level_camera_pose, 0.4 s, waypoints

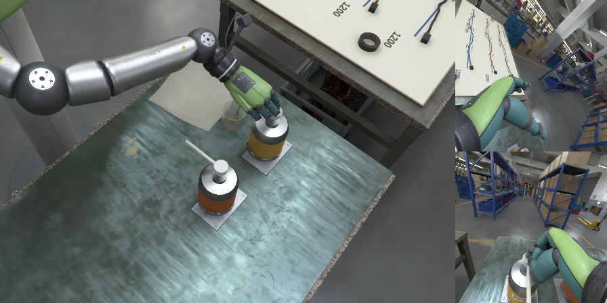R 177 793 570, 57 82 4, 52 -32 -79, 0, tips 21 44 80, 17 48 125, 6 44 75, -10 40 66, -22 39 60. L 125 491 851, 60 22 -77, -76 -14 -63, 96, tips 15 12 123, 21 -106 124, 4 -106 125, -13 -107 122, -28 -104 102. Camera 985, 7 87 49, 100 -8 0
R544698393557582504552468421000t500500500i500500500m500500500r500500500l500500500 L531623463560522423424486437096t500500500i500500500m500500500r500500500l500500500

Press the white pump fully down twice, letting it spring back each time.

R544705392557582504552468421000i500499500l501500500
